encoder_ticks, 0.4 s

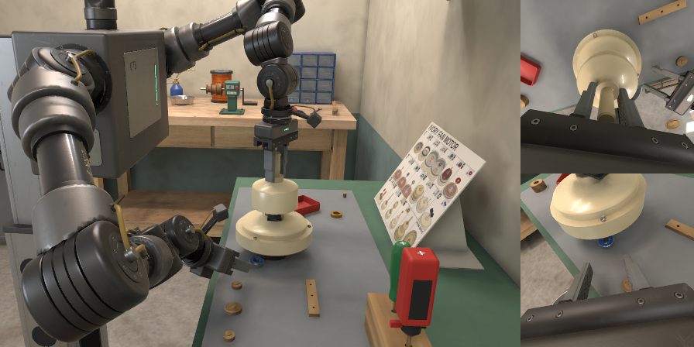R joints 51 55 -115 136 18 -35 -137, 346 -119 55, 44 69 -57, 85 -53 0, 50. L joints 116 -1 -109 109 -64 18 -10, 424 0 218, 0 0 -100, -50 -87 0, 35. Torso joints 750. Base. Camera 463 -956 539, -7 95 -32, 100 8 2
2633,2676,743,3601,2248,1648,487,50,3363,2036,809,3291,1324,2254,1940,35,750,0,0,2048

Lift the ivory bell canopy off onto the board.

2634,2676,743,3601,2248,1648,488,50,3451,2057,868,3273,1285,2365,1920,25,750,0,0,2048
